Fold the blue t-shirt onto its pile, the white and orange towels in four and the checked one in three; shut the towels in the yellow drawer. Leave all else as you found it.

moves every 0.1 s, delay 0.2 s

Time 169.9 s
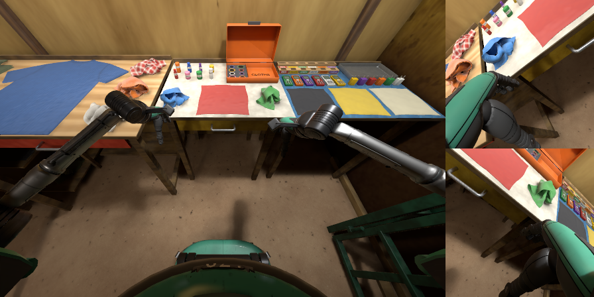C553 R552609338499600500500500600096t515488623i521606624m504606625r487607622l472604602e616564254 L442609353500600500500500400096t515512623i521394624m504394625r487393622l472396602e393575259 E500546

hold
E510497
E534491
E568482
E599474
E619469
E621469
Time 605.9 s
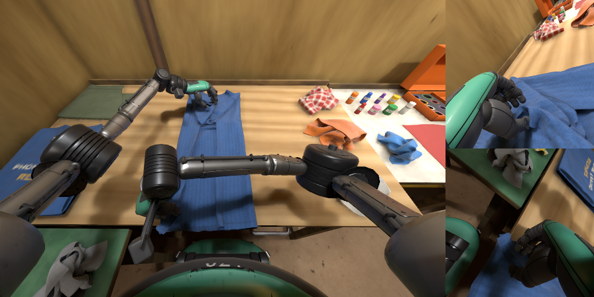C553 R464607273528596500404528501024t515527624i521566625m504567625r488567622l472569609e555574288 L487604387538592508423537448025t515473624i521433625m504433626r488433621l473431609e430565292 E500546

hold
hold
R499500500 L501500499
R498501499 L501501499
R497503497 L502502498
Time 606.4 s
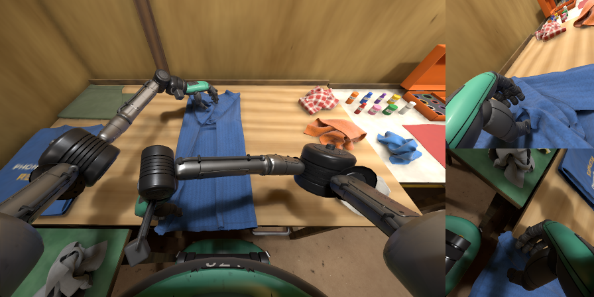C553 R464607272530595500405530501036t515522624i521572625m504573625r487573622l472575609e554573288 L487604387539592509424537447035t515478624i521428625m504428626r488427621l473426609e429566291 E500546

R497504496 L504502498
R500503496 L505502497
R504502496 L506501497
R509501498 L506501497
R513500499 L507500497
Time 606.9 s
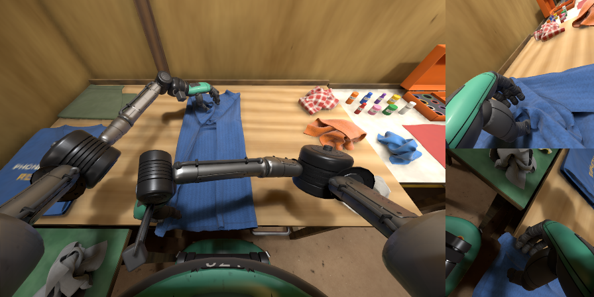C553 R464609271530595500405530501036t515522624i521572625m504573625r487573622l472575609e553574288 L489605386539592509424537447035t515478624i521428625m504428626r488427621l473426609e430567290 E500546

R514499499 L508500497
R515500499 L508500497
R515500499 L508500497
R514500500 L507500498
R514500500 L507500498
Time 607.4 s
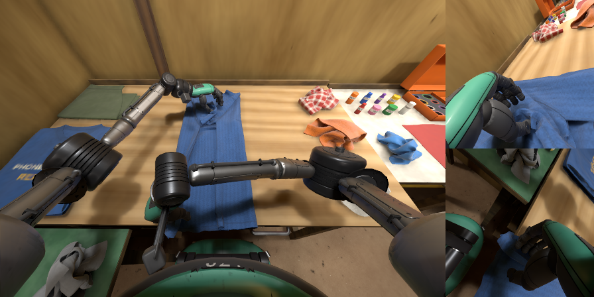C553 R471609270530596500404530501036t515522624i521572625m504573625r487573622l472575609e559575288 L493605384539592509424537447035t515478624i521428625m504428626r488427621l473426609e430568290 E500546

R514500500 L506500498
R515499500 L506500499
R515499501 L506500499
R514500501 L506500498
R514500500 L507500498
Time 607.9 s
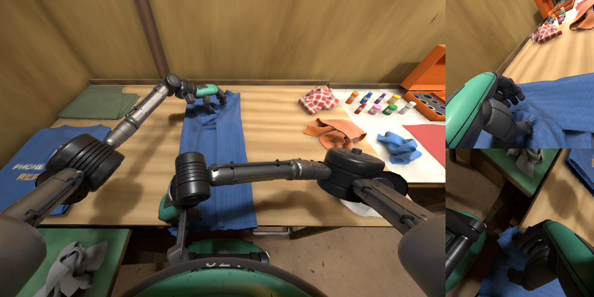C553 R478609270529596500404529501036t515522624i521572625m504573625r487573622l472575609e567575286 L496606384539592509424537447035t515478624i521428625m504428626r488427621l473426609e431569290 E500546

R514500500 L507499498
R514499502 L505498498500499500500
R514497508500503502500 L499495495500497501500
R514493515500505503500 L492492493500496502500
R514490522501507504500e524490496 L486488490500494503500
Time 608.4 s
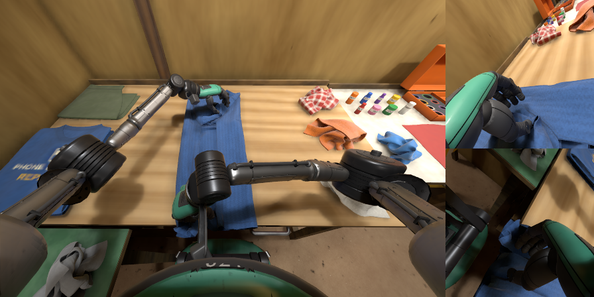C553 R486609272529596500404529501036t515522624i521572625m504573625r487573622l472575609e575574285 L499605382538592509424537446035t515478624i521428625m504428626r488427621l473426609e431569290 E500546

R514488526502509505500 L482485487500493504500e467498490
R513487528502509506500 L480484486500492504500e467496489
R513488528501509506500 L480485486500492504500e471495489
R514488528501509506500 L481485487500493503500e474494489
R514488528502509505500 L481485487500493503500
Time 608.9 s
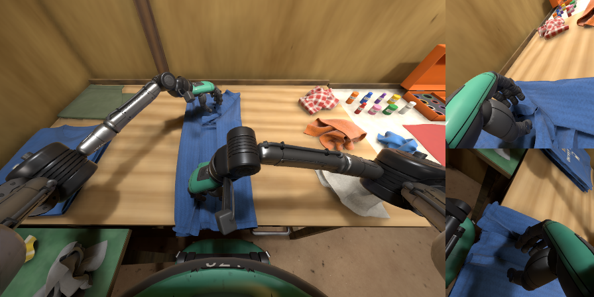C553 R493603284520598499403520516036t515522624i521572625m504573625r487573622l472575609e588570282 L490598377531594514430533437035t515478624i521428625m504428626r488427621l473426609e417570285 E500546

R514487528502509505500 L481484487500492504500
R513487528502510506500 L480484487500492504500
R514488528501510506500 L480484487500493504500
R514488527501509506500 L481485488499493504500
R512489525502508505500 L483486489499493504500
